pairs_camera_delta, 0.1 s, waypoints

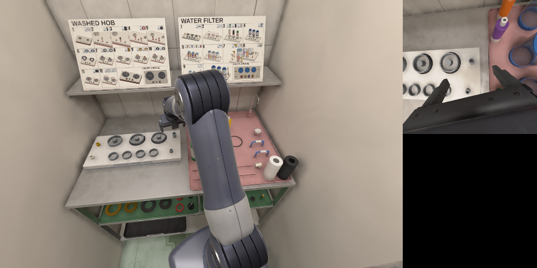R -148 -36 851, -16 37 92, 93 -25 26, 104. Base. Camera 738, 0 -71 -70

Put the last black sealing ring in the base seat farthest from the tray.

position x=+54 y=-13 z=-7 rotation rx=-0.4 ry=+0.3 rz=-0.1 | base forward=+0 left=+0 turn_left=+0.0
